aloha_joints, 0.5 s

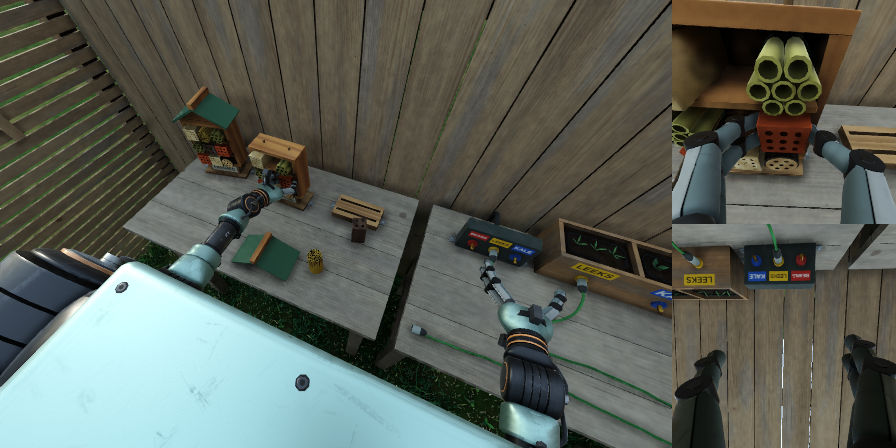R joints -30 4 128 -13 -25 -77, 477 -265 297, 96 -8 -27, 6 100 -7, 126, tips 0 -75 146, 12 74 147, -12 74 147. L joints 6 27 69 -116 14 -129, 637 452 165, 91 1 -41, 1 -100 0, 44, tips 0 30 145, 12 -31 147, -12 -31 146. Torso joints 931. Base. Camera 116 30 841, 52 22 -83, 40 -92 0
[0.102, 0.473, 1.199, -2.024, 0.247, -2.258, 0.35, 0.000, 0.030, 0.145, 0.012, -0.031, 0.147, -0.012, -0.031, 0.146, -0.524, 0.065, 2.232, -0.225, -0.432, -1.351, 1.00, 0.000, -0.075, 0.146, 0.012, 0.074, 0.147, -0.012, 0.074, 0.147, 0.931, 0.000, 0.000, 0.000]

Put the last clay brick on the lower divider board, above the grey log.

[0.101, 0.473, 1.199, -2.010, 0.243, -2.269, 0.23, 0.000, 0.007, 0.138, 0.012, -0.012, 0.141, -0.012, -0.011, 0.141, -0.521, 0.067, 2.229, -0.225, -0.433, -1.350, 1.00, 0.000, -0.075, 0.146, 0.012, 0.074, 0.147, -0.012, 0.074, 0.147, 0.931, 0.000, 0.000, 0.000]
